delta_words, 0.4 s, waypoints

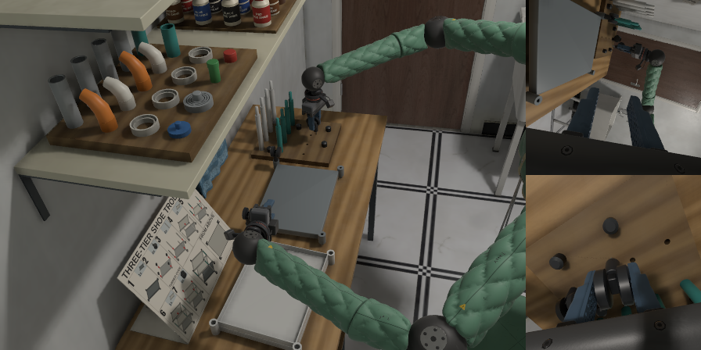R 90 1188 1673, 0 100 0, -57 0 -82, 35. L -82 1047 1064, 25 28 93, 7 -96 27, 35. Base. Camera 1298, -6 65 76, 100 10 0

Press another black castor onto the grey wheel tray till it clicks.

R right 28 up 4 near 73 cw 26 close 10 L right 0 B500500500
